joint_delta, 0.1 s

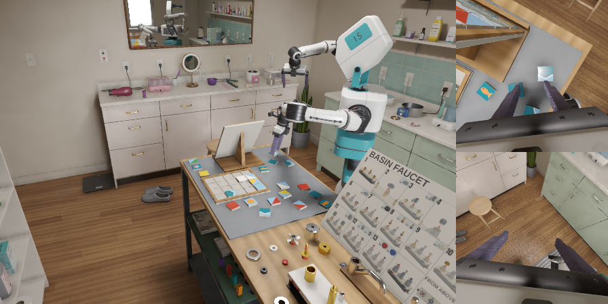R joints 149 23 -133 91 -60 103 -48, 441 -283 336, 0 -50 -86, -100 0 0, 128. L joints 105 35 -112 113 86 -70 70, 445 127 65, 17 -2 -99, -14 -99 -1, 64. Torso joints 378. Base. Camera 101 1706 850, 33 -83 -45, -93 -38 1

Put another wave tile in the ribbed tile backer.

R500500501498501501499500 L478438513436506514452500 B500500500
